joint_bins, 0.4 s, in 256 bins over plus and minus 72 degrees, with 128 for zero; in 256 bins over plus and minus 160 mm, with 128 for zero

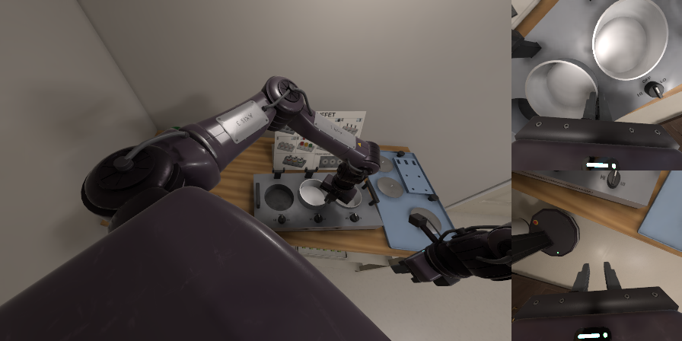R joints 99 45 -113 110 -72 0 87, 437 -191 216, 0 0 -100, 92 -39 0, 26. L joints 86 11 -118 70 -61 5 -22, 530 65 114, 1 1 -100, 11 -99 -1, 3. Torso joints 922. Base. Head 47 55. Camera 107 51 762, 39 42 -82, 73 -69 0

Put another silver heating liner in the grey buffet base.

128 128 128 128 128 128 128 61 123 126 126 122 132 127 126 43 128 128 128 128 128 128
